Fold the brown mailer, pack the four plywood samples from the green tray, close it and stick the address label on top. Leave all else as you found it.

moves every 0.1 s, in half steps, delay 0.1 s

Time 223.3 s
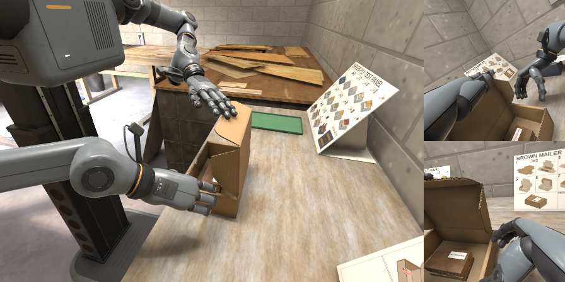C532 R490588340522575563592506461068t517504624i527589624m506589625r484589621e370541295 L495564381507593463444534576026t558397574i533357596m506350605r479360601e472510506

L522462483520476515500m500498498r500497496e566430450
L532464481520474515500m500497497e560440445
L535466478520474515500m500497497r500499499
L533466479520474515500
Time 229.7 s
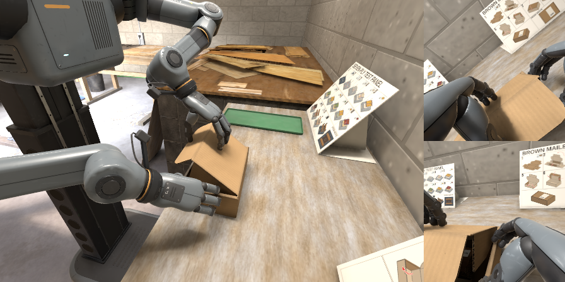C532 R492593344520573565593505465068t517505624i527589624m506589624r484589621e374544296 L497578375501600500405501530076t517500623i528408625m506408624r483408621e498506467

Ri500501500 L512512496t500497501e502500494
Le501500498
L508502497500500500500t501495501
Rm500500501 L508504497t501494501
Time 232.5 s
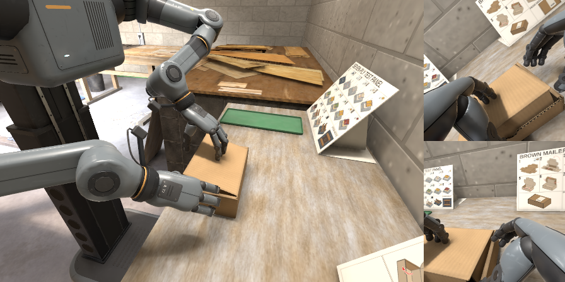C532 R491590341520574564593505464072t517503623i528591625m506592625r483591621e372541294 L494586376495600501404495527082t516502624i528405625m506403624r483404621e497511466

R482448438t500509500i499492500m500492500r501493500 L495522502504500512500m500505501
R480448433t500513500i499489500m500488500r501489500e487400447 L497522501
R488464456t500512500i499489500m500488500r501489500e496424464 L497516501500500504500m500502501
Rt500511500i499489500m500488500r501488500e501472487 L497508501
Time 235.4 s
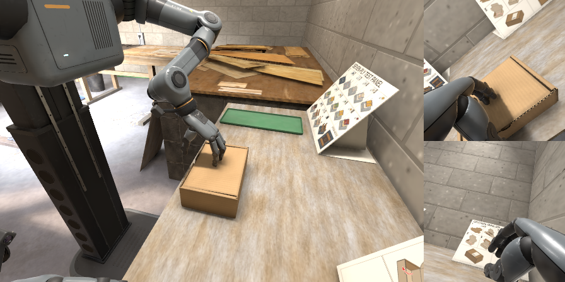C532 R465579280582555518558424471020t517529623i525565625m506565624r486565621e344533308 L492591376487599504405487527081t516502624i528405625m506405624r483404621e497512466

R381520464459514483500e463500563
R393516475466512488500e472502558
R415512486473510491500
R440508493481506494500
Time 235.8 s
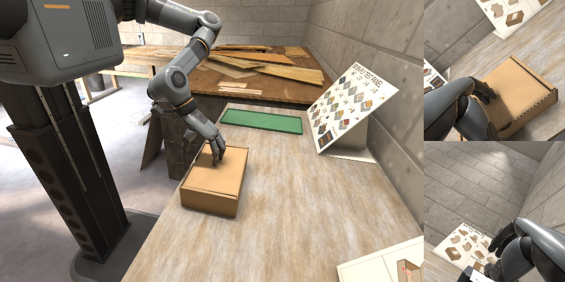C532 R443582272588547497547412488020t517529623i525565625m506565624r486565621e336532321 L492590376487599504405487527081t516502624i528405625m506404625r483404621e497512466

R469506496490502498500
R490504498
R501502498500500500500
hold
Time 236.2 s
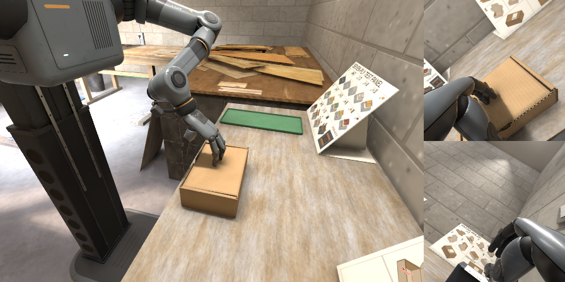C532 R433583271589545490544410495020t517529623i525565625m506565624r486565621e334531325 L492590376487599504405487527081t516502624i528405625m506404625r483404621e497512466

Lm500491500
hold
hold
R504502500
R506502500
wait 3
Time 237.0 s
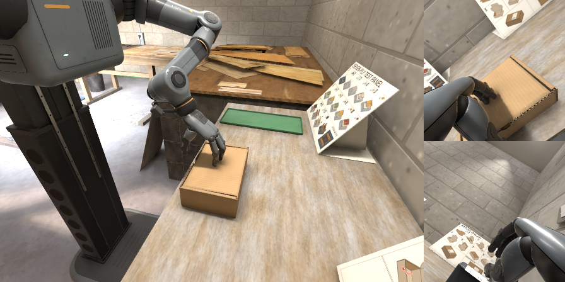C532 R434583272589544490544410495020t517529623i525565625m506565624r486565621e334532325 L492591376487599504405487527081t516502624i528405625m506404624r483404621e497512466

R524540490500502500500 L502472501t500496500i499506500m500504501r501506500e507474505
R542572483 L507436503502502505500t500490500i499511500m500511501r501511500
R552556480 L529436514501516503500t500490500i499512500m500511500r501512500
R550526484 L547456533501532503500t500490500i499512500m500510500r501512500
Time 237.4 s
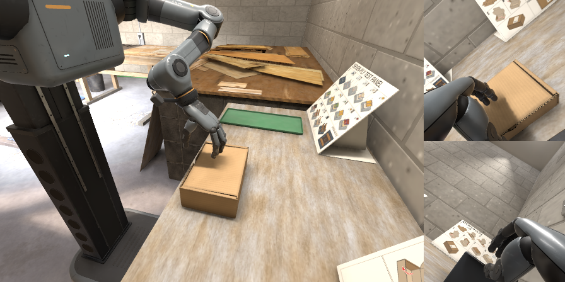C532 R440592269589544490544410495020t517529623i525565625m506565624r486565621e340538323 L494582377486599505405485529069t516496624i527412625m506409625r484412621e498508467

R541506489499502502500 L556464543501538503500t500491500i499512500m500510500r501512500
R531500493t500502500i500498500m500498500r500496500 L557466545501538503500t500491500i499512500m500512500r501512500
R517500496t500504500i500495500m500495500r501494500 L559466542499538502500t500491500i500505500m500513500r500505500
Re501502503 L555470536499536502500t500491500i500505500m500506500r500505500e478446543
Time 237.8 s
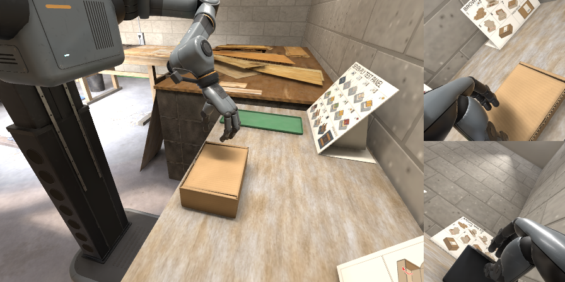C532 R449594267589544489544410495018t517529623i525564625m506565624r486564621e346543319 L506574386486599509418483554045t516486624i526427625m506422625r485426621e495496481

Rt500503500i500495500m500495500r501494499 L532482522502522501500t500492500m500506500r500503500
Rt500503500i500495500m500495500r501494499 Lt500496500
R500500500t500503500i500495500m500495500r501494500 Lt500499499m500502499
Rt500503500i500495500m500495500r500495500 Lt500499500m500502500
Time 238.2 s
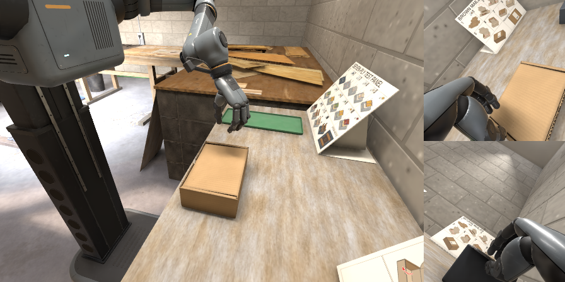C532 R449594266589545489544410495008t517533623i524558625m506558625r487556621e346543320 L512571390487598511426483565032t517478624i526430625m506429625r485429621e492488486

Rt500503500i499495500m500495500r500496500 Lm500501500
Rt500503500i500497500m500495500 L500500500t500499500m500501500
R497502501t500504501i500500499m500501500r500499500
Rt500501500i500497499m500499499
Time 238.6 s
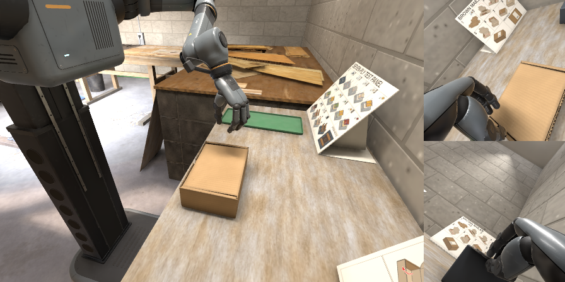C532 R449594266589544489544410495001t517536623i524554625m506554625r487552621e347543320 L512571390487598511426483564030t517477624i526430625m506430625r485429621e492488486

R497502501t500504498i500495498m500498498r500499500
Rt501507497i499492498m500495498r500498499
Rt501509497r500497499
Rm500497499
Rr500498499e497490486
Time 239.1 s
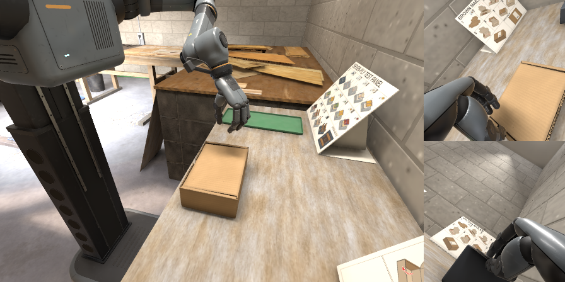C532 R449594266589544489544410495000t517537623i524553625m506554624r487552621e346543320 L512571390487598512425483564030t517477624i526430625m506430625r485429621e492488486

Re493472465 L500500500
Re493460449
Re498456443
Re505454441
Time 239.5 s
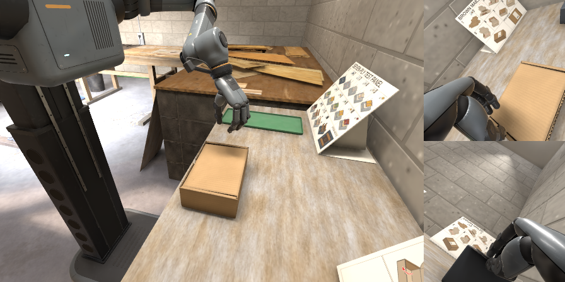C532 R449594266589544489544410495000t517538623i524553625m506554624r487552621e345538313 L512571390487598511426483564030t517477624i526430625m506430625r485429621e492488486

Re511454442
R497504501e518456440
Re524456443
R496500500e521460455 L500500500500504500500
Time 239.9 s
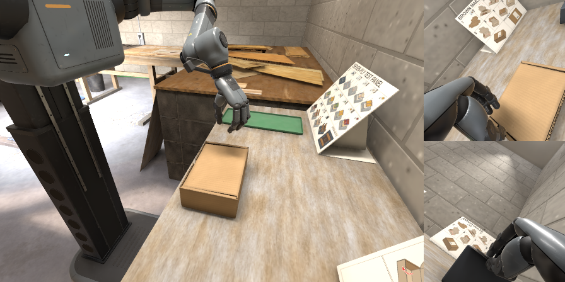C532 R449594266589544489543410495000t516538623i524553625m506554625r487552621e348528300 L512571390487598511425483564030t517477624i526430625m506430625r485429621e492488486

R493494501e508472475 L503502499500514500500
R490484504 L504502500500524500500
R482470506i499493497 L504500500500526500500
R476452510t502508497i499491497m500496499 L503500499498526499500
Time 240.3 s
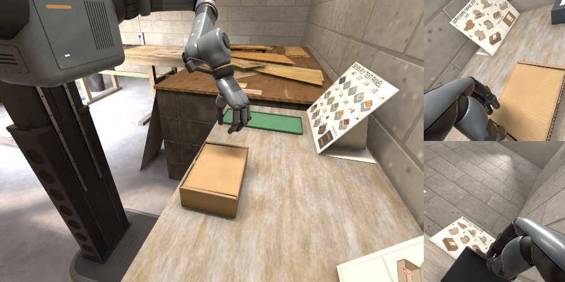C532 R449593266589544489544410495000t517538623i524553625m506553624r487551621e350522294 L512572390487598513430482570030t517477624i526430625m506430625r485429621e492487487

R481428514 L503500499498526499500
R499426530 L506502500500524500500
R523448555500498500500 L507504499500524500500
R541472573e487494510 L507504499500526500500
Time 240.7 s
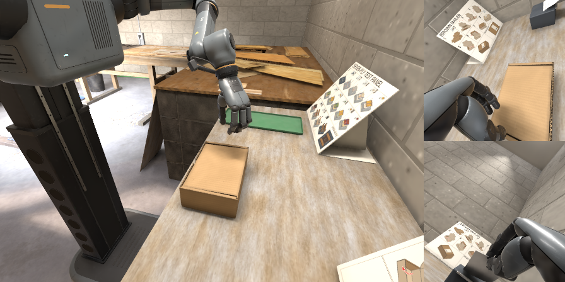C532 R444579270589545489545411495000t517538623i524550625m506552625r487550620e344509294 L513572390491599515448483583030t517477624i526430625m506430625r485429621e492486486

R549486581e493516512 L506504500500526500500
R548492583e494528515 L504502500500524500500
R547494580500498500500 L503502497500526500500
R549494581 L503502497500526500500
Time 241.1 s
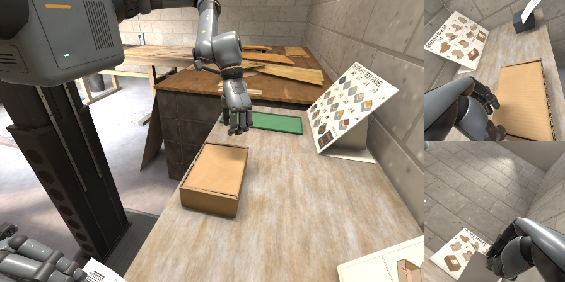C532 R455575288589545489545411495000t517538623i524550625m506552625r487550620e341511297 L515573390494599516465483592030t517477624i526430625m506430625r485429621e493484485

R549496581 L504502500500524500500
R549496581 L504504500500524500500
R548496583501498503500e509550525 L504504500500526500500e507488483
R548496583 L504502500500522500500
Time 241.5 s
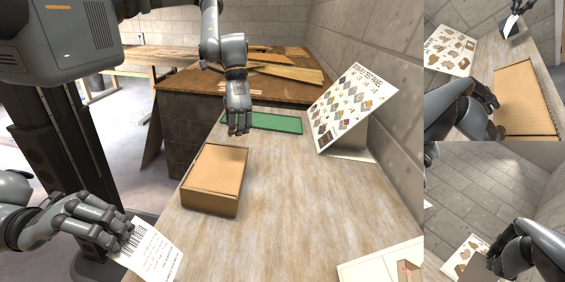C532 R466574305589545489545411495000t517538623i524550625m506552625r487550620e341522303 L516573389497599517483483597030t517477624i526430625m506430625r485429621e493482483

R547496580
R549496581500498500500
R548496583
R548496583
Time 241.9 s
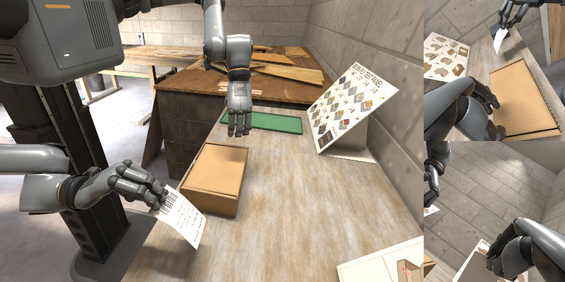C532 R476573323588546490546411495000t517538623i524550625m506552625r487550620e344535312 L517574389499599517493483598030t517477624i526430625m506430625r485429621e494481481

R549498581501498503500e528558553
R549498581e533554557
R549496581500496500500e535550567
R549496581e537546572
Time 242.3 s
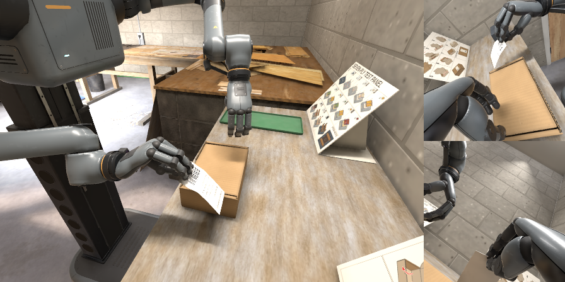C532 R487572342588546490546411495000t517538623i524550625m506552625r487550620e350548325 L517573389499599517493483598030t517477624i526430625m506430625r485429621e494481481

R548498583e539540573
R547504580e542534565
R544514572501498503500e547528550
R533516555
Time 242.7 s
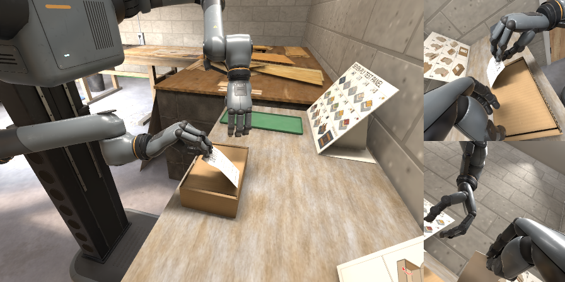C532 R498572360588546492546411496000t517538623i524550625m506552625r487550620e359557340 L517573389499599517493483598030t517477624i526430625m506430625r485429621e494481481

R515508526
R502502505
hold
hold
